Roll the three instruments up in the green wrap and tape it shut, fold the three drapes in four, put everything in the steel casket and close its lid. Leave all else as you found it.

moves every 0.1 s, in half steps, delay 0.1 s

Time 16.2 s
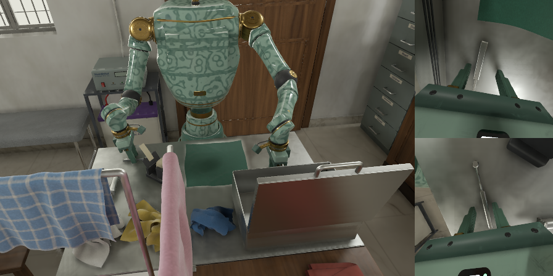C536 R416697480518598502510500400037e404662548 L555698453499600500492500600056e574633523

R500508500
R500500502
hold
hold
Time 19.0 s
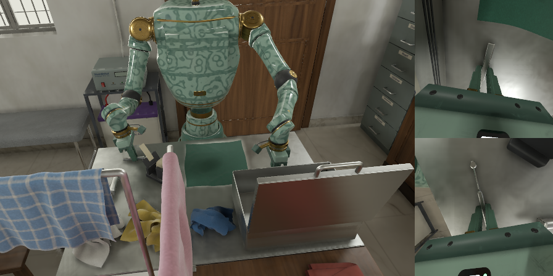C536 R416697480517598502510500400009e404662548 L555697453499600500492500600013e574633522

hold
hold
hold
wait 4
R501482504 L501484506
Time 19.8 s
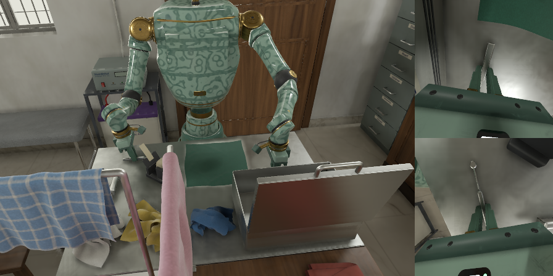C536 R416697480517598502510500400009e404662548 L555697453499600500492500600013e574633522

R499464506 L499470510
R499458508 L499464510
R501460508 L495466511
R505464505 L475474512
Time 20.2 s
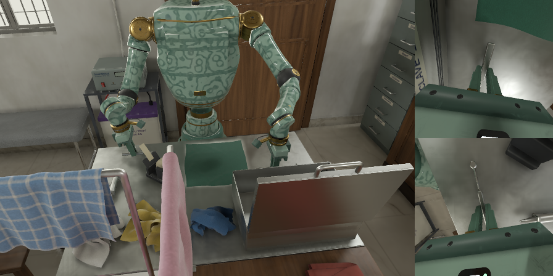C536 R416691481517599501510500400009e400661548 L555692455500600500492500600013e577632523

R509466505 L453484513
R511468506 L443486514500500500500
R511470506 L441486513
R513468506 L443486514
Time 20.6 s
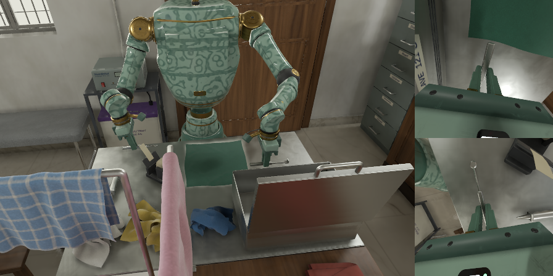C536 R418683482517599501510500400009e395658546 L545688457500600499492500600013e577632523

R513470504 L443488514
R520480501 L439496513
R528490498 L437504509
R532496497 L437508509
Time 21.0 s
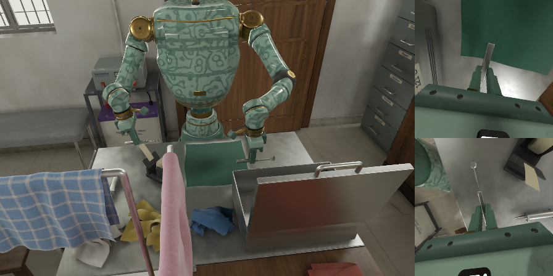C536 R422678482517599501510500400009e393656544 L532686460499600500492500600013e573632522

R532498497 L437508509
R532496497 L437508511
R532496497 L437506509
R532496497 L437508509
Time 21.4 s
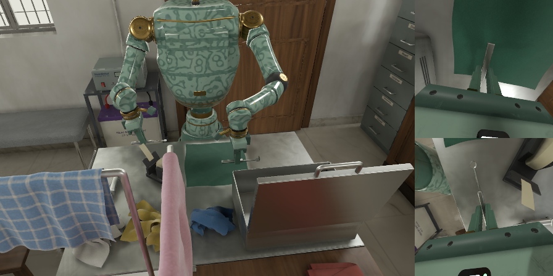C536 R428677482517598502510500400009e396656541 L520688462499600500492500600013e565634519

R532496497 L435508509
R532496497 L435508511
R536498497 L439510511
R549502491 L449520507
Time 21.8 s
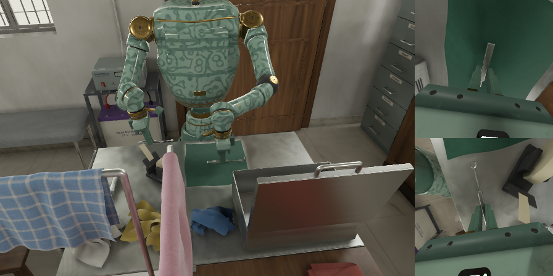C536 R436677481517598502510500400009e400656539 L504690464500600500492500600013e555635517

R557506486 L462528505
R539504488 L480520503
R514500496
hold
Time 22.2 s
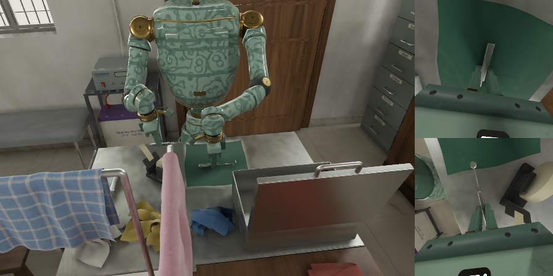C536 R445678478517599502510500400009e408656536 L498695465499600500492500600013e548636517

hold
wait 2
L500500502
L500502500
L500504500
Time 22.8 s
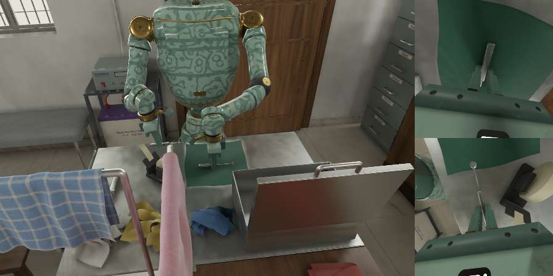C536 R445678478517598502510500400009e409656536 L498695465499600500492500600013e548636518

L500504500
L500506502
L500504502
L500504500
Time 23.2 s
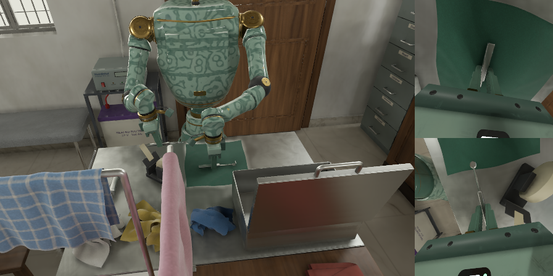C536 R445678478517598502510500400009e409656536 L498696465499600500492500600013e547637518

L500504500
L500504502
L500498502
hold
hold
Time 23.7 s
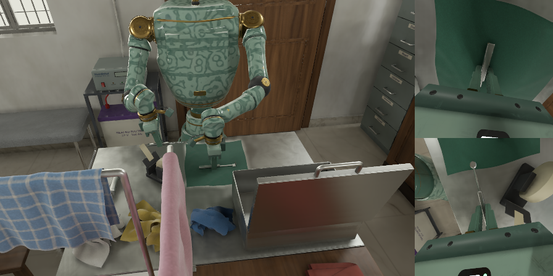C536 R445678478517598502510500400009e409656536 L498697465499600500492500600013e547637518

hold
hold
hold
L500500500500500500509
hold
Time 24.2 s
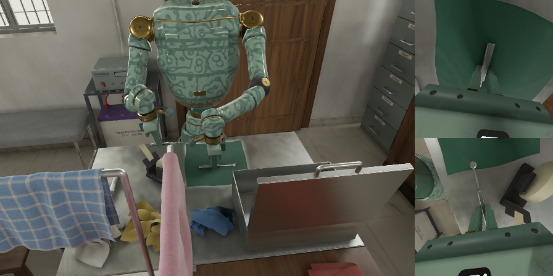C536 R445678478517598502510500400009e409656536 L498697465499600500492500600013e547637518

L500500502500500500511
hold
L500496502
L502480502
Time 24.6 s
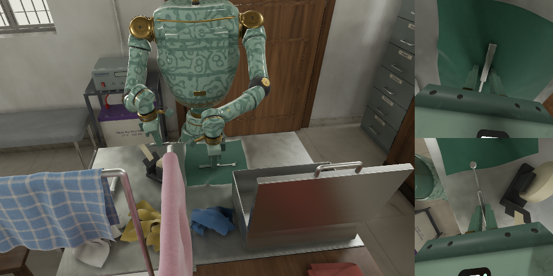C536 R445678478517598502510500400009e409656536 L498697465499600500492500600024e547637518

L502464500
L504460499
L502464502
L500478502
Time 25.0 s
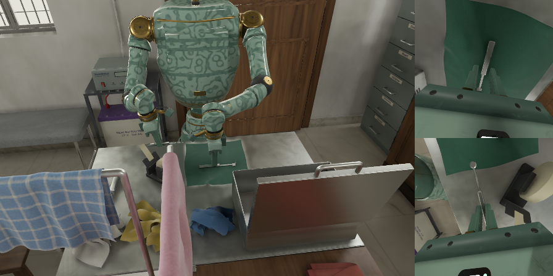C536 R445678478517598502510500400009e409656536 L498690465499600500492500600024e549635517

L500492502500500500500
hold
hold
R520500499 L529486504500500500503
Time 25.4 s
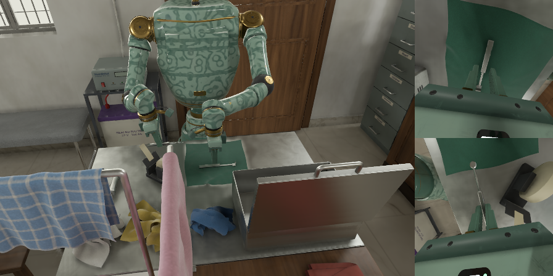C536 R445678478517598502510500400009e409656536 L498688465499600500492500600024e550634516

R538504499 L559474506500500500504
R548504499 L574470506
R548504497 L572470508
R546504495 L568470508
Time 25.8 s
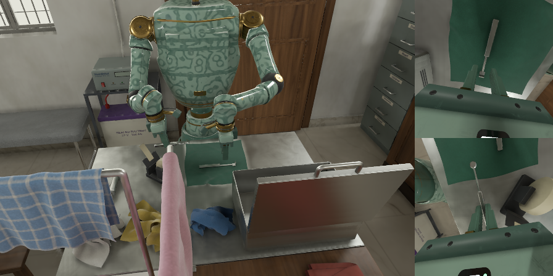C536 R453679478517599502510500400009e414657535 L511683466499600499492501600028e560634518

R546504497 L570472508
R546504499 L572470508
R548504497 L568470508500500500503
R553508492 L558476508
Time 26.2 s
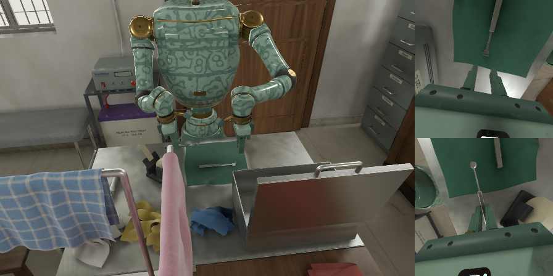C536 R463680477517599502510500400009e424657534 L526677467499600499492501600028e573631521

R559512485 L546482508502500500503
R562516483e567488500 L539486506
R562516483 L539486506
R562514483 L540486508
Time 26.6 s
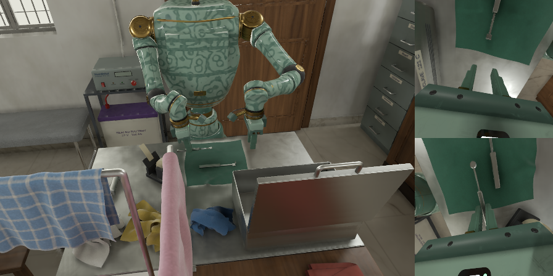C536 R476684474517599502510501400009e437655534 L536673469499600499492500600033e582628524

R560512485e552480496 L538486509
R537508491e517488491 L523490505
R512502496e488498490 L506496501500500500503
R504500497e484498490 L502496502
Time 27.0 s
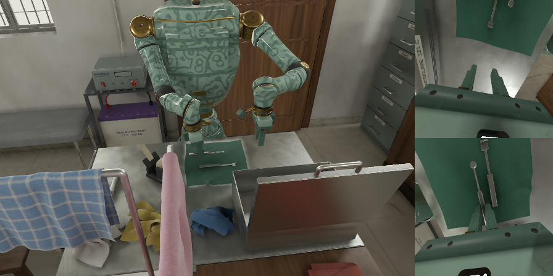C536 R486686471517599502510500400009e447651533 L542671470499600500492500600034e587626526

R527506492e513486492 L517492506
R549516487e539476492 L531490506
R549528487e538478495 L523494505
R533534489e522486497
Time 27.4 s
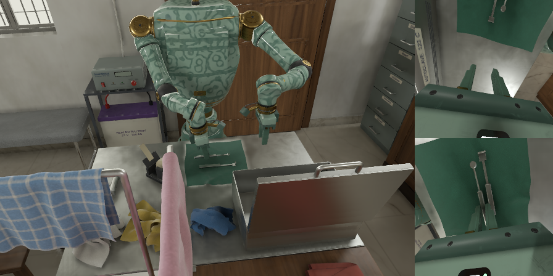C536 R493689469517599502510501400009e449648531 L546670471499600499492501600036e590625528

R516522496e510494499
R504506499 L498498500
hold
hold
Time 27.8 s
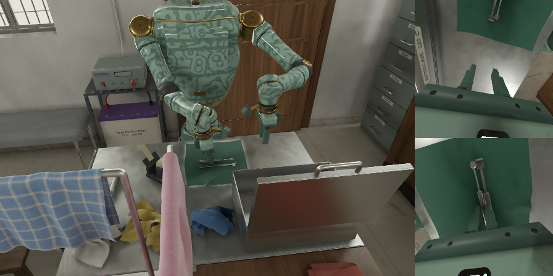C536 R496693468517598502510500400009e452646530 L546669471499600499492500600036e590625528

hold
R500502500
R500504502
R500504502
R500504500
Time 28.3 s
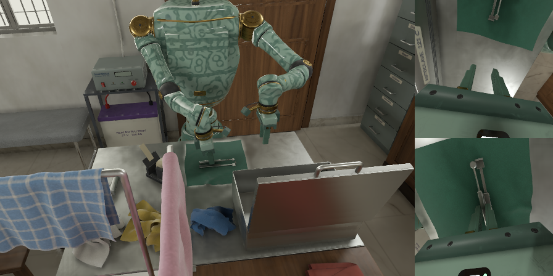C536 R496694468517599502510500400009e453646530 L546669471499600500492500600036e590625528

R500504500
R500502502
R500504502
Re492502497
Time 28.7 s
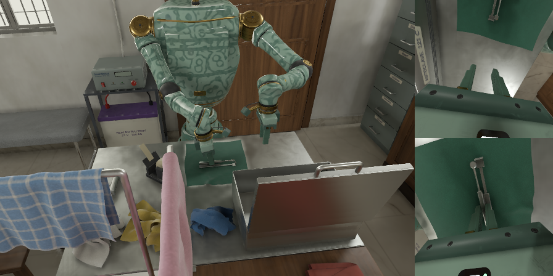C536 R496695468517599502510500400009e453646531 L546669471499600500492500600036e590625528

Re500500500
R498498500
hold
hold
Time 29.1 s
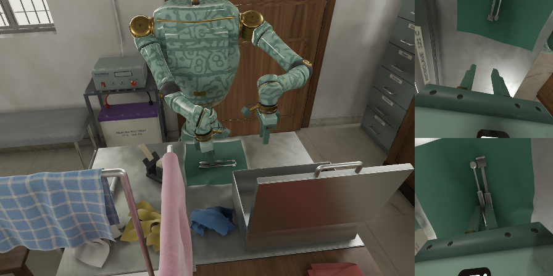C536 R496695468517599502510500400009e453646531 L546669471499600499492500600036e590625528

hold
hold
hold
hold
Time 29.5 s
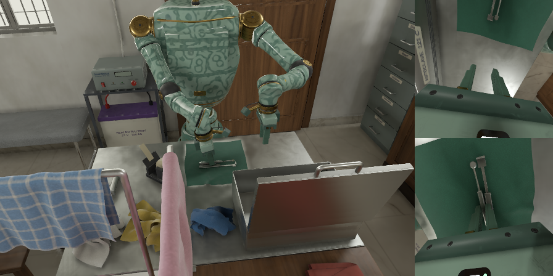C536 R496695468517599502510500400009e453646531 L546669471499600500492500600036e590625528

R500498500500500500510
R500498500500500500508
R500498502500500500505
R498488502
R494474501
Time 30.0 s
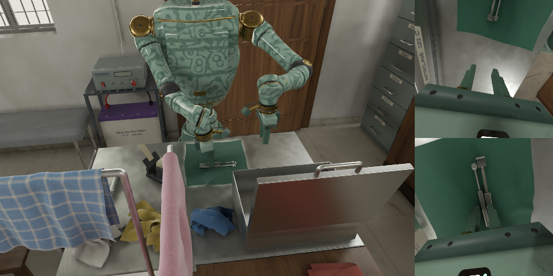C536 R496695468517599502510500400018e453646531 L546669471499600500492500600036e590625528

R494464501
R494460501500500500510
R481456507500508500500
R460452518500520500509
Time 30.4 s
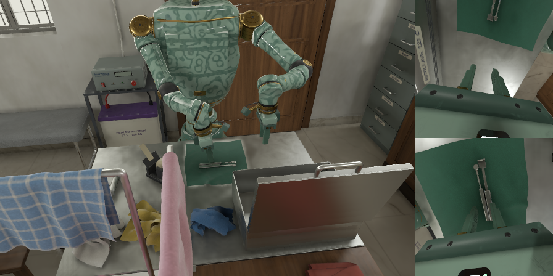C536 R495689468517599501510500400028e451646529 L546669471499600500492500600036e590625528

R449450526502526500500
R445450528502528500508e435518495
R445450526502530500500e430512490
R447450526502530500500e429504486
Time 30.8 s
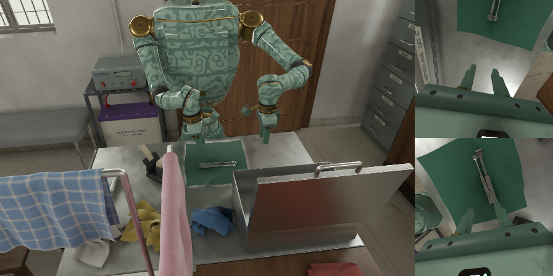C536 R485677472517598498492499400045e440651530 L546669471499600500492500600036e590625528

R463464522502520500500
R481484511502508500500
hold
hold
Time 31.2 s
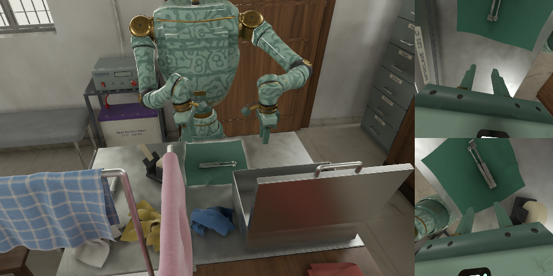C536 R477669476517598495477499403045e430651528 L546669471499600500492500600036e590625528

R498500498500500502500
R483494480491498509500
R468488462482494515503
R463486453476492518500
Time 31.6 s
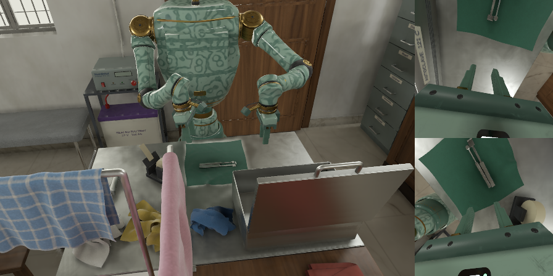C536 R477669476516599495477498403045e429651527 L546669471499600500492500600036e590625528

R463486451474494518500
R463486451474494518500
R463486453477492520500
R463484453477492520500e489496495
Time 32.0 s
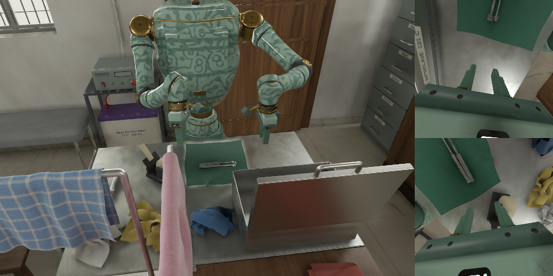C536 R469667465504597478483479404048e428649525 L546669471499600500492500600036e590625528

R463482453474494518503e490498497
R465480455476494518500
R468474458477492520500
R468470458477492522500
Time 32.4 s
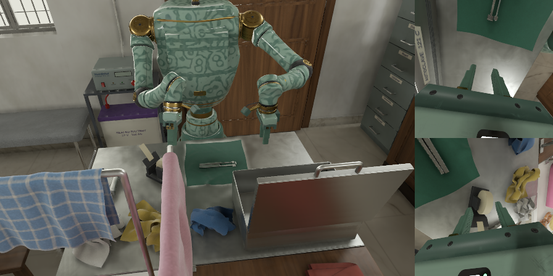C536 R460663453491591459494459409051e426648524 L546669471499600499492500600036e590625528

R470470458477492522500
R470472458479492519500
R470470460479492519500e485496496
R470470460477492522500
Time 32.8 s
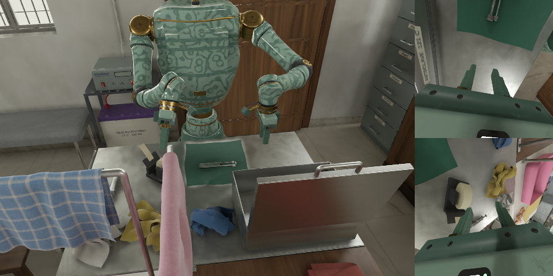C536 R453657444481581444508445417051e425647523 L546669471499600500492500600036e590625528

R470470460477492522500
R475466465479492521500
R479458469479490521500
R482456470479490521500
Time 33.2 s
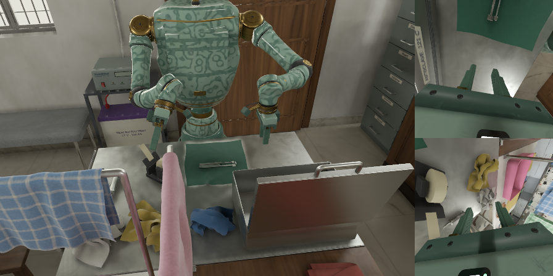C536 R447651436473569432520435426051e422647523 L546669471499600500492500600036e590625528

R484458470481492521500e485492492
R484458470481492523500e483490492
R484456470479490523500e481492495
R484456472479490521500
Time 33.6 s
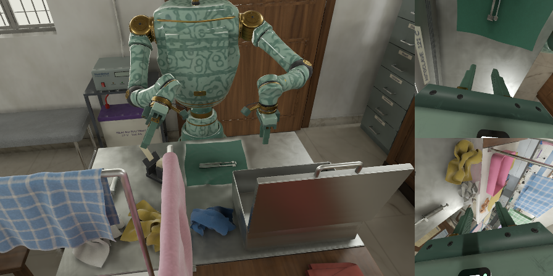C536 R443642429469553421536430438051e419645521 L546669471499600500492500600036e590625528

R484460474481492519500
R490474485488496514500
R497490496497498505500
hold
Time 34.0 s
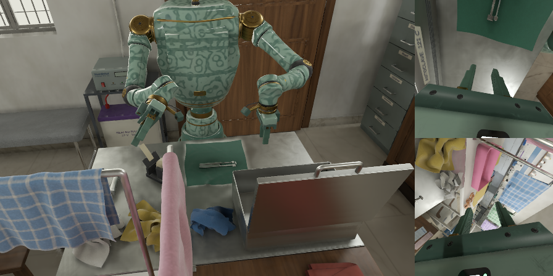C536 R440633423467536413551429451051e416644520 L546669471499600500492500600036e590625528

hold
hold
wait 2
R498494498496500503500
R497486494493498507500
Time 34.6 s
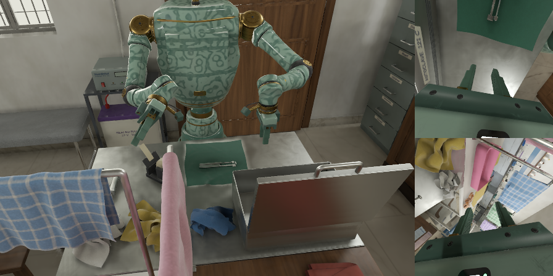C536 R440633422467536413552429452051e416644520 L546669471499600500492500600036e590625528

R496476488492494513500
R494466485486492518500
R493456483483492523500
R497446482480490527500
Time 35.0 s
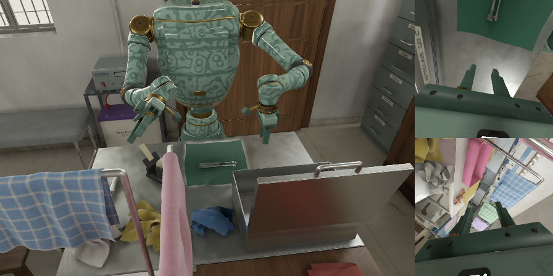C536 R439627419468524409562432460051e414643520 L546669471499600500492500600036e590625528

R501436480476488532500e490496497
R503430479473486538500e490496499
R510426482470484543500e486494498
R518422487468482547500e481492497
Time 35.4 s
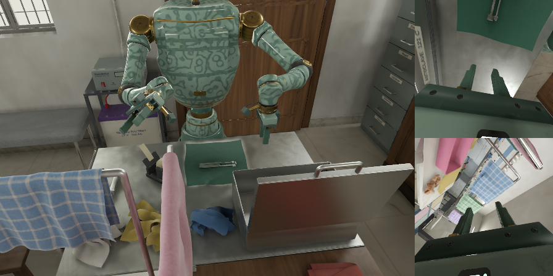C536 R439613415473500404581445478051e412641519 L546669471499600500492500600036e590625528

R529422492467480553500e479490497
R538422497466478557500e479488497
R547428503466478561500e477488497
R554440510467478567500e475488498
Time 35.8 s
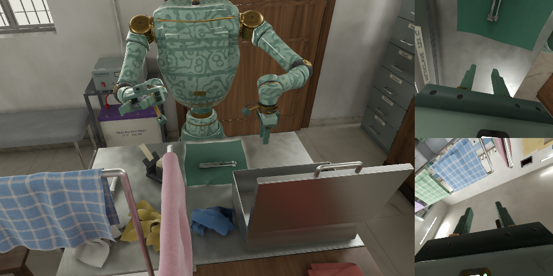C536 R446596413495470405598480501051e408639518 L546669471499600500492500600036e590625528

R563454517468476571500e473486498
R570470522468474573500e473484498
R572490526469472577500e473484498
R569514528471474581500e473484498
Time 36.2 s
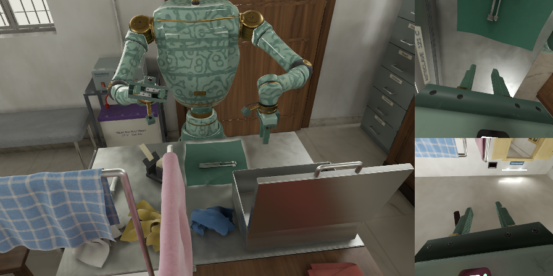C536 R460588416532456416592535517051e403636517 L546669471499600499492500600036e590625528

R561536532476474582500e474484500
R551556533478474584500e474484500
R537576533480474586500
R523590531482472585500e474482500
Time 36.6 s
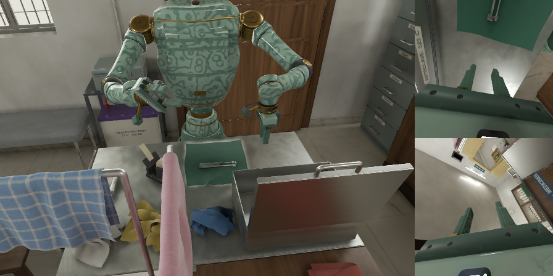C536 R473597422570475433549585520051e397632517 L546669471499600500492500600036e590625528

R500602528486474585500e476482499
R479612525490476584500e476480501
R459612524494478584500e476478501
R439610523498478581500e478480501
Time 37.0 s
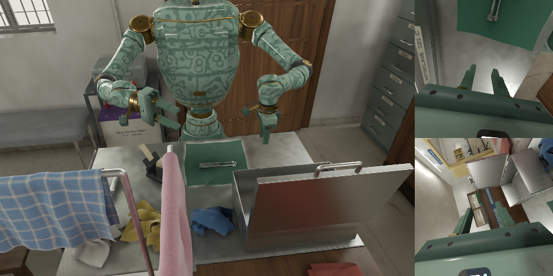C536 R471620428584519448486598514051e392628517 L546669471499600499492500600036e590625528

R420606522499480577500e478480501
R406596520503482574500e480480501
R396582519504482572500e482480501
R392570520506484568500e484482500
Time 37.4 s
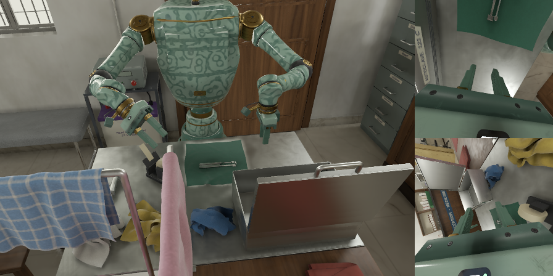C536 R453642433566563460434575508051e387625518 L546669471499600500492500600036e590625528

R388558520507486564500e484484502
R390544520508488557500e486484502
R394532519509490551500e488486502
R404522518511492547500e492488499
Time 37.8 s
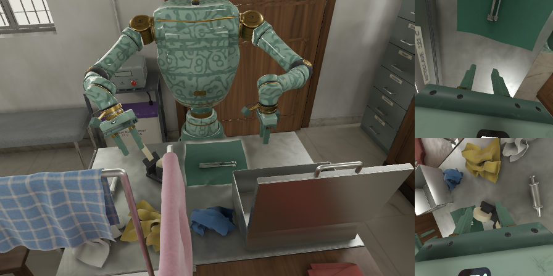C536 R429654437535588469407538502051e383621519 L546669471499600500492500600036e590625528

R413514517510494541500e492490499
R423508515507496535500e492490499
R437504513506496529500e494492501
R453500511507496521500e498494500
